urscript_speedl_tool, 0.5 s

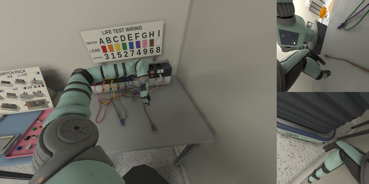R 219 963 -293, 19 88 -44, -23 47 85, 81, tips 13 -10 103, 18 89 104, 3 90 105. L 20 412 348, 37 92 -7, 21 -1 98, 12, tips 13 -22 104, 13 -56 105, 5 -37 62. Base. Head 41 37. Camera 1346, -7 68 73, 99 10 0

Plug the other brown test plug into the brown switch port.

speedl(in_tool([0.000, 0.000, 0.000, 0.00, 0.00, 0.00]), a=5) # right
rq_move(0) # right
set_thumb([0.000, 0.000, 0.000]) # right
set_index([0.000, 0.000, 0.000]) # right
set_middle([0.000, 0.000, 0.000]) # right
speedl(in_tool([-0.016, -0.068, 0.025, 0.26, -0.01, 0.63]), a=5) # left
rq_move(218) # left
set_thumb([0.000, 0.000, 0.000]) # left
set_index([0.000, 0.000, 0.000]) # left
set_middle([0.000, 0.000, 0.000]) # left
set_base([0.000, 0.000, 0.000])
set_head([0.00, 0.00])
